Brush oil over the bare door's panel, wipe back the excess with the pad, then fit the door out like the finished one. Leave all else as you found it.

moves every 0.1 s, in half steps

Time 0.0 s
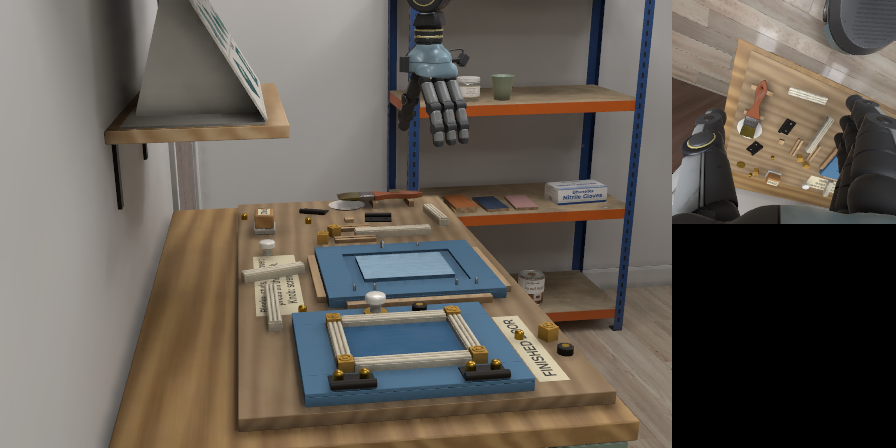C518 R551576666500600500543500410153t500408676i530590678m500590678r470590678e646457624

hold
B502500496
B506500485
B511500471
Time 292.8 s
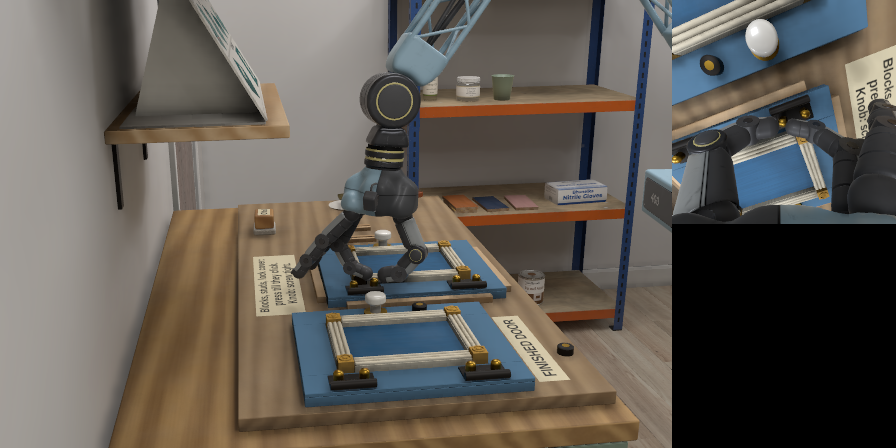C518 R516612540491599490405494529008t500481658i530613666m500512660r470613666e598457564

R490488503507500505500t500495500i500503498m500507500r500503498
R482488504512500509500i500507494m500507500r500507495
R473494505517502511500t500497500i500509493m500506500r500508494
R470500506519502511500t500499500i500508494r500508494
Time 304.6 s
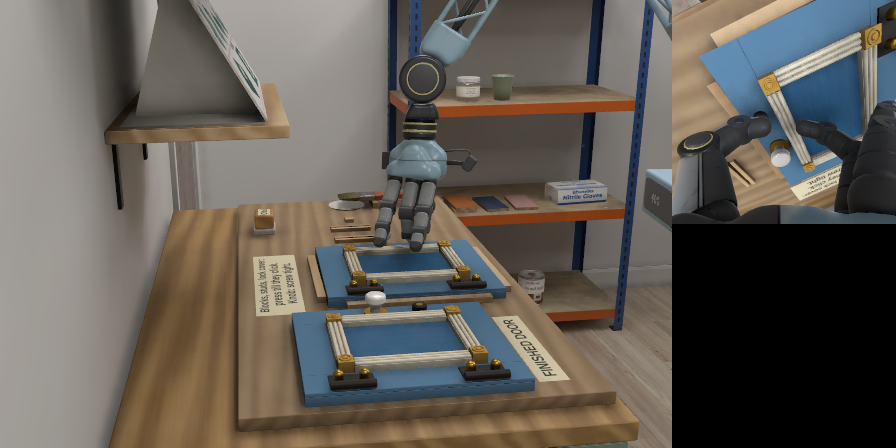C518 R537611584495598483468482407030t500472658i530620661m500525660r470623658e613453606

R497516490496486505500
R499518497
R501524498i500501499
R500530496
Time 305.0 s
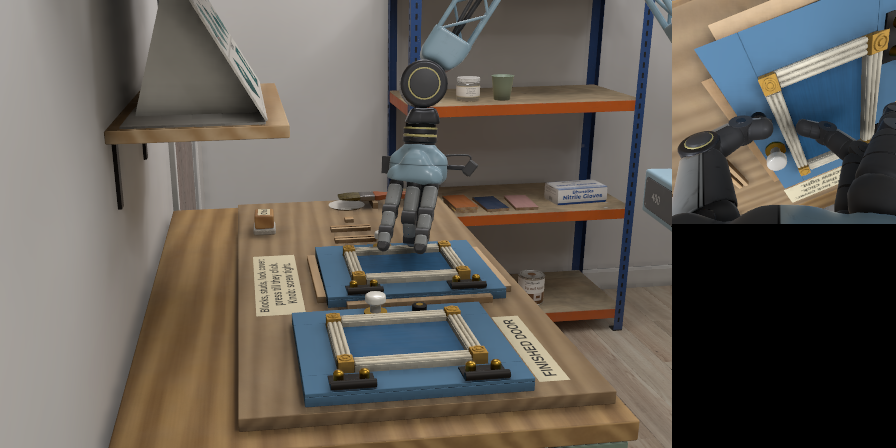C518 R537613584495598483472482406027t500475654i530625657m500525660r470624657e612455608

R500534496t500497504
R500534494t500496506
R498534493t500495507
Rt500494509
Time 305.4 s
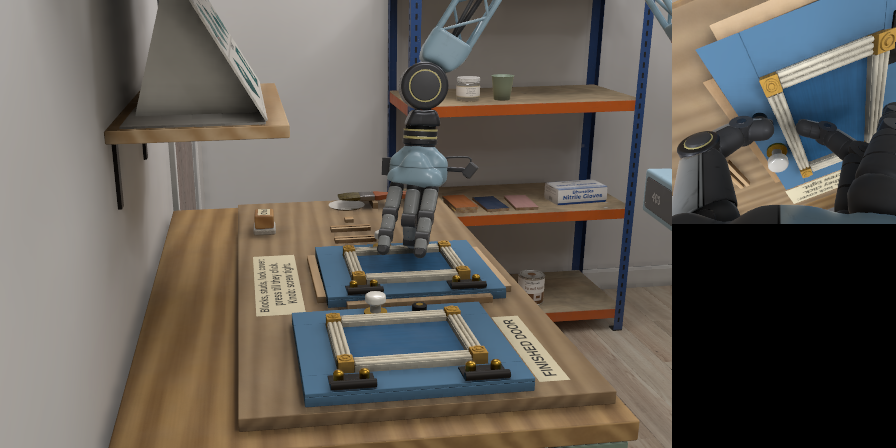C518 R537614584495599485472484405026t500476653i530625657m500525660r470624657e610454606

Rt500493509
Rt500493510
Rt500491511
R498530493t500487511m500504500
R498524493t500481511m500507500
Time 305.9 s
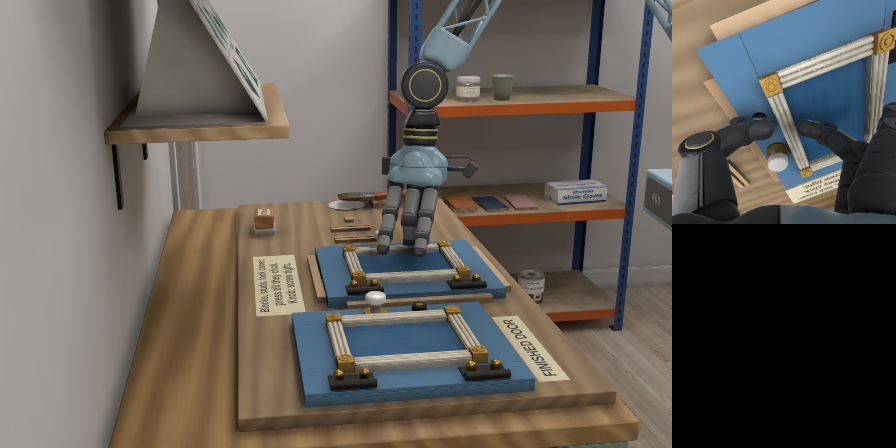C518 R537613584495599485472484405029t500475654i530625657m500527660r470624657e611454605

R498512493t500474513m500510502
R500494496t500467517m500511507
R502476501t500463517m500512512
R506460507t500463515m500511514
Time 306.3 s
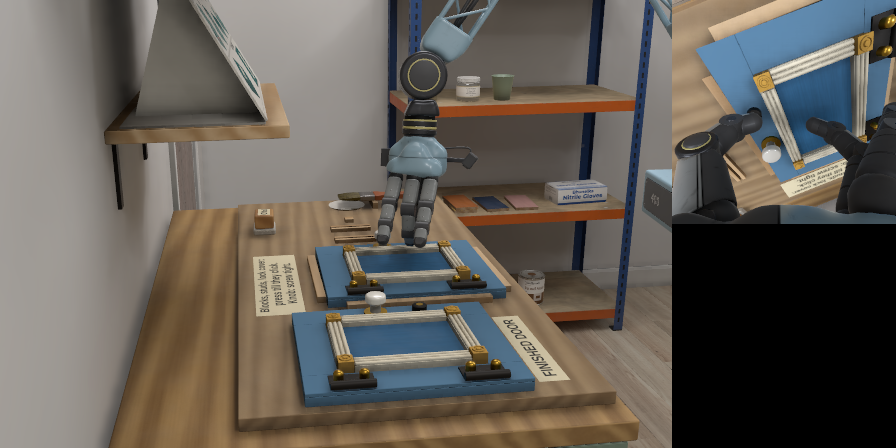C518 R537608583495598483473482405065t500453670i530625657m500541670r470624657e614453605

R518448509t500472509
R536438507500500500500t500492503
R556434506505500498500t500511500
R571436505508500496500t500519498
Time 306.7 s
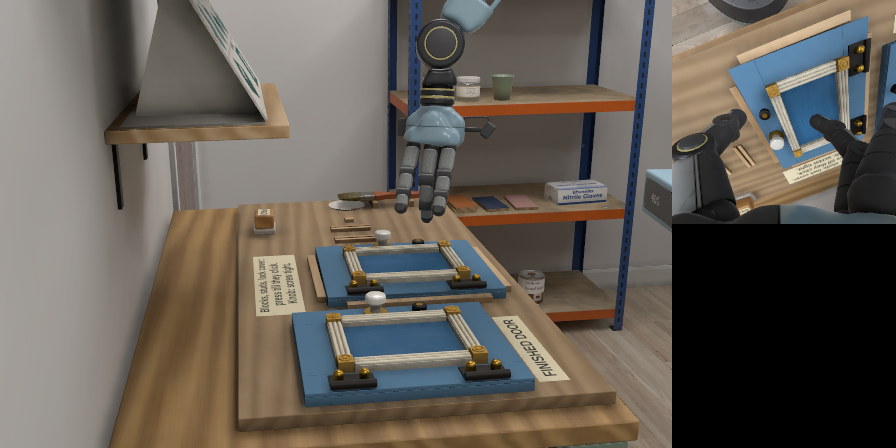C518 R546595584495599485472484405084t500439676i530625657m500546677r470624657e628445601

R581442506508502496500
R585448508510502495500
R586454508510500495500
R586460508510500495500
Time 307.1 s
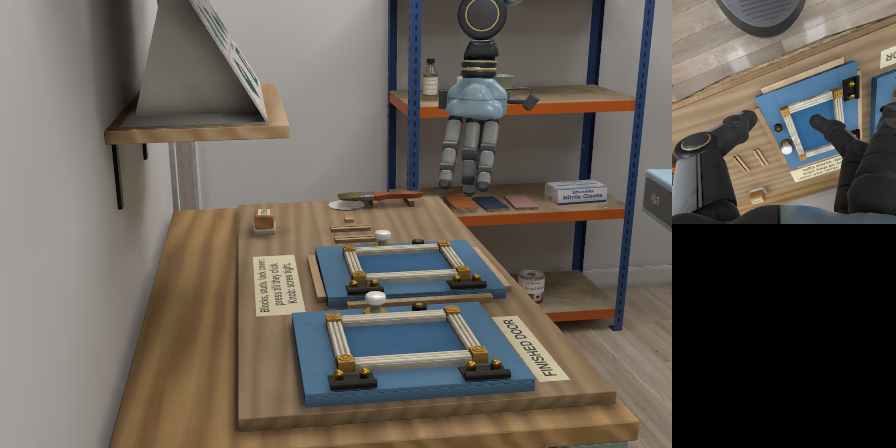C518 R564584586497600492472491404072t500451675i530625657m500546677r470624657e648436586

R590464510510500495500
R586470508510500495500
R571480509508500495500t500501500
R550490508507500494500
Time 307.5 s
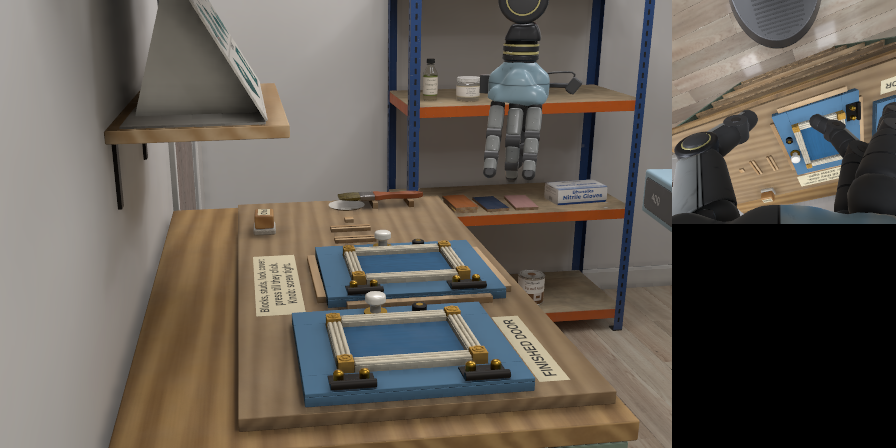C518 R581578588499600499472498404071t500452675i530625657m500546677r470624657e666433569

R526498503
R510502502
hold
hold
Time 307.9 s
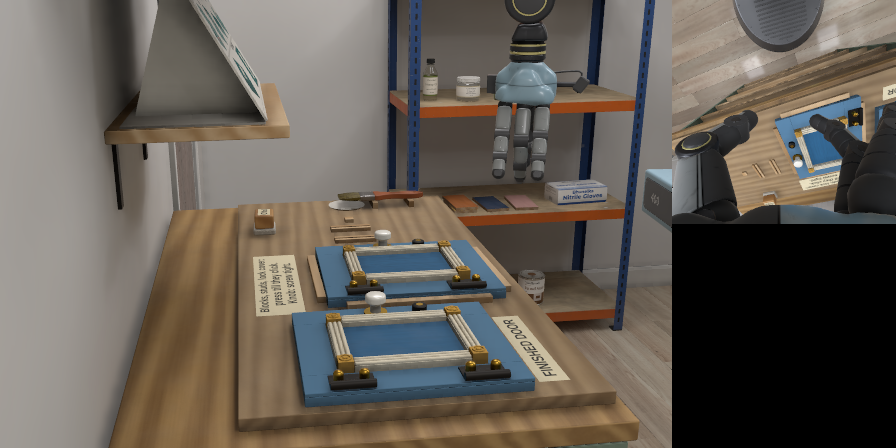C518 R583578588500600499472500404071t500452675i530625657m500546677r470624657e668433566

hold
hold
hold
hold
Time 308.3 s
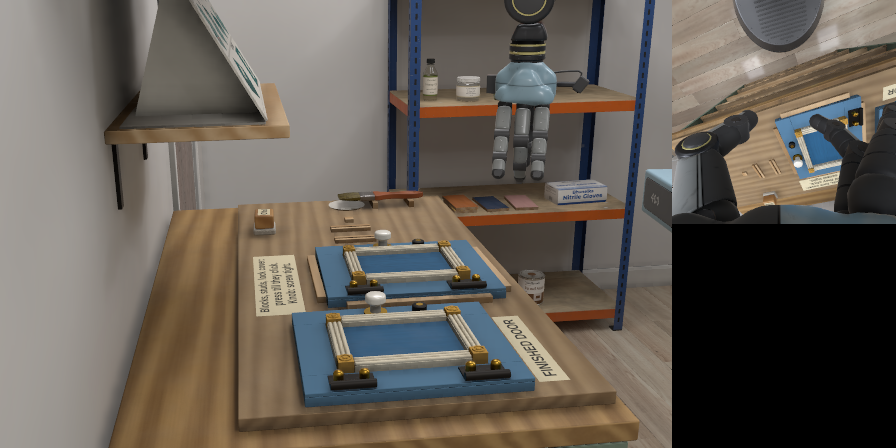C518 R583578588500600499472500404071t500452675i530625657m500546677r470624657e668433567

hold
hold
hold
hold
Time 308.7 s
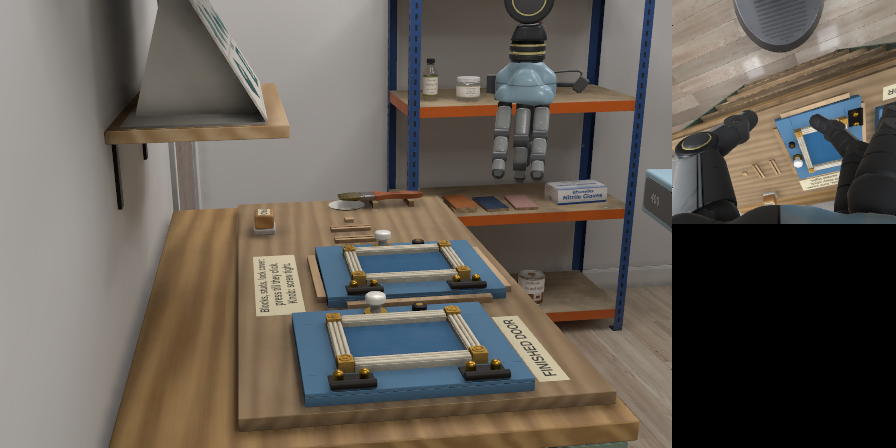C518 R583578588500600500472500404071t500452675i530625657m500546677r470624657e668433567

done
